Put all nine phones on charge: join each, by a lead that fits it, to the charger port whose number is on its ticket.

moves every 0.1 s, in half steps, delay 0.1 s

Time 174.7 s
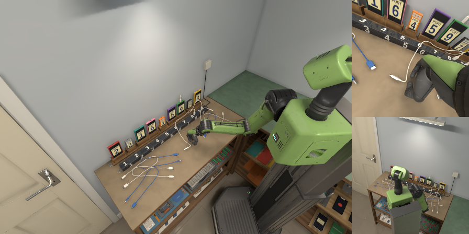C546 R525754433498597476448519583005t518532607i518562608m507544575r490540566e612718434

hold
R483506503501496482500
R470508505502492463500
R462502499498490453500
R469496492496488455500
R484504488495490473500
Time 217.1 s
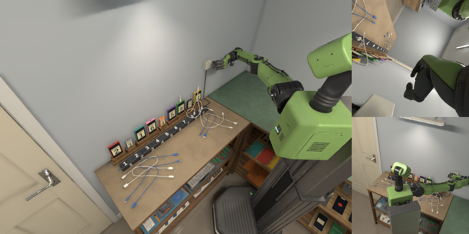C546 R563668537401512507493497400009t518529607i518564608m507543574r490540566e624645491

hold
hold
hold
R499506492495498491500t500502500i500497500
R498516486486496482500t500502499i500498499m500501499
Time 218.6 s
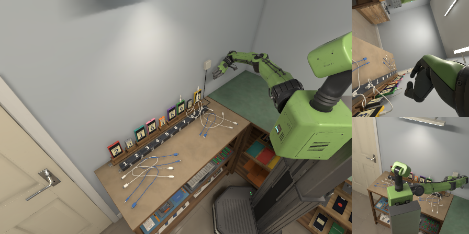C546 R566688522429568483480458412005t518532606i518562607m506543574r490540566e626640491

R505540468476508456500
R505540468476510456500
R503540467479510456500
R504542465479512456500
R503544464480514457500
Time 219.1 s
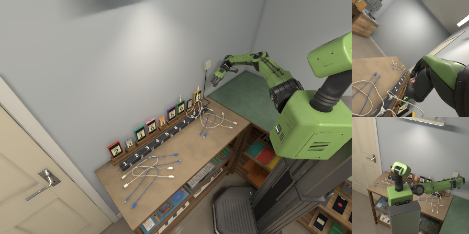C546 R568699513458586472456453424005t518532606i518562607m506543574r490540566e626638492

R503548464482518455500
R501550466484520455500
R501552463486522456500
R498556463489524459500
R498560460492526461500
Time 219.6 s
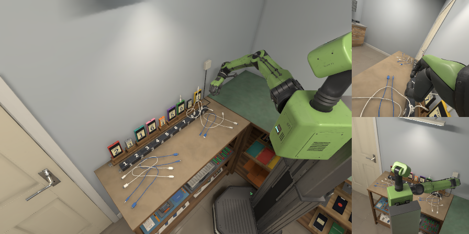C546 R570712503488592462427466441005t518532606i518562607m506543574r490540566e625636492

R495564461495530464500
R495564461499532466500
R495562464502532468500
R496560466505530474500
R496556469509530479500
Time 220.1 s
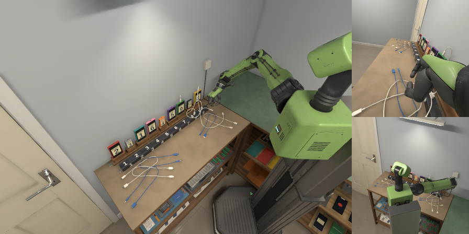C546 R570729493506592460407491464005t518532606i518562607m506543574r490540566e624635492

R496552472509530482500
R497548475511528486500
R497544475511528489500
R498540476513528490500
R502536478513528490500
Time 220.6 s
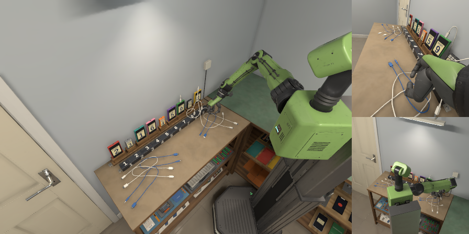C546 R569741486510594466401506489005t518532606i518562607m506543574r490540566e625636492

R503530480515526491500
R504526478513526493500
R506522479515528494500
R509520482515528494500
R512514481514528495500
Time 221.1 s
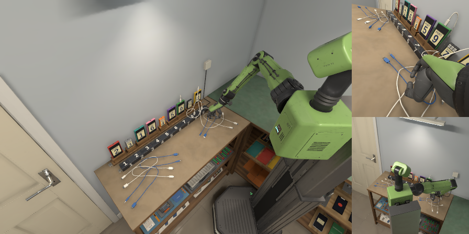C546 R571749481509597476402514517005t518532606i518562607m506543574r490540566e628637492

R512510481514528495500
R513504483515528497500
R515500484515528497500
R516496482515528497500
R519492485515528497500
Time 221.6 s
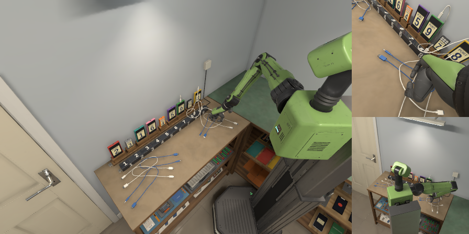C546 R574750478508599485409513540005t518532606i518562607m506543574r490540566e632639491

R522488484515528497500
R522484484514528498500
R520484488511524499500
R513488493508516499500
R508494496
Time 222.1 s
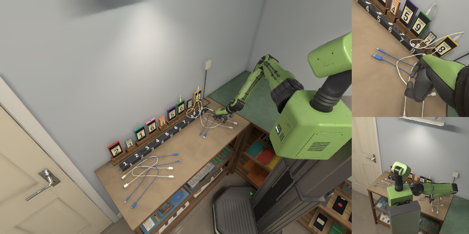C546 R579747474508600496422509562005t518532606i518562607m506543574r490540566e637642490

hold
hold
hold
hold
hold
B509500500
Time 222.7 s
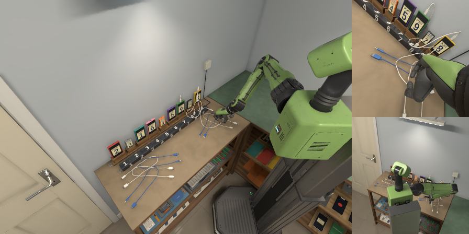C546 R580747474508600496422508563005t518532606i518562607m506543574r490540566e637642490

B521500500
B529500500
B524500500
B512500502
B503500513
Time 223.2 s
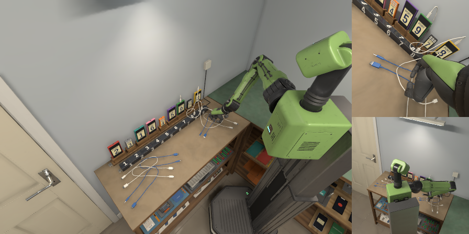C546 R569747475508600496422509563005t518532606i518562607m506543574r490540566e627642491

B499500529
B499500540
R491500498 B500500537
B500500521
hold
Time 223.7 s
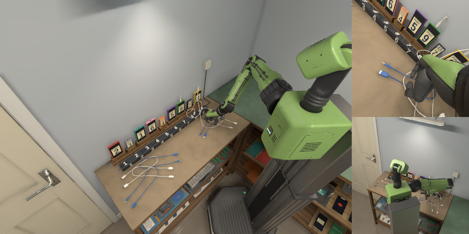C546 R560746469508600497417508555005t518532606i518562607m506543574r490540566e615642490

hold
R507498501
hold
hold
hold
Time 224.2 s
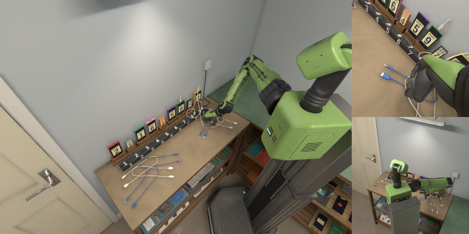C546 R559746468508600497416508554005t518532606i518562607m506543574r490540566e613642490

hold
hold
R500508500496498502500
R496518499492496503500
R496528496489492506500
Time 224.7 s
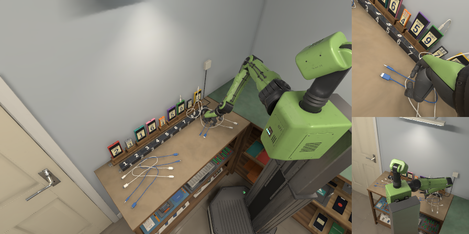C546 R559747468508600496416509554005t518532606i518562607m506543574r490540566e614643490

R497532494486490509500
R498528493489492509500
R497520494493494507500
R497510494496498504500
hold
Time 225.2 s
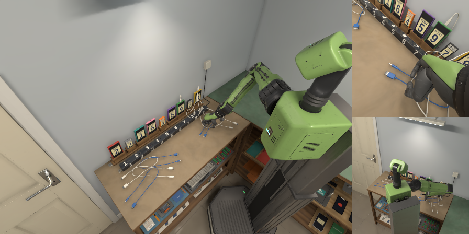C546 R558754467502599487412508547005t518532606i518562607m506543574r490540566e627653486

R499500499
hold
hold
hold
hold
R490514485499496507500
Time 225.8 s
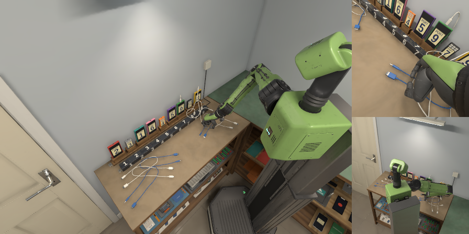C546 R557754466501599486412508547005t518532606i518562607m506543574r490540566e627654485

R481528471497494514500
R482532466497496514500
R487526473499500510500
R490522485499502507500
R493518493
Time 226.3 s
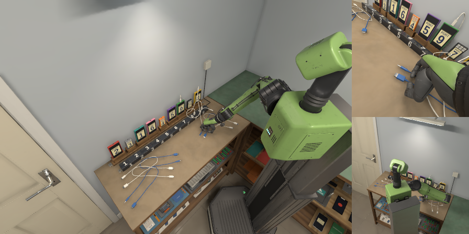C546 R554760460493599485411500545005t518532606i518562607m506543574r490540566e637669476

R497514497
R501508499
R500504500
hold
hold
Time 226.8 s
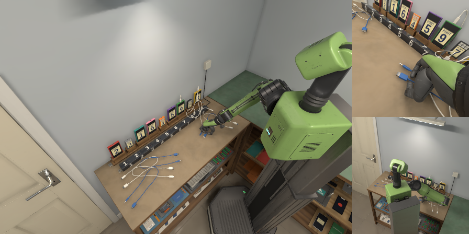C546 R553763460491598485411499546005t518532606i518562607m506543574r490540566e639674472

Rt500504500i500496500
Rt500505500
Ri500496500
Ri501495500
R501500499
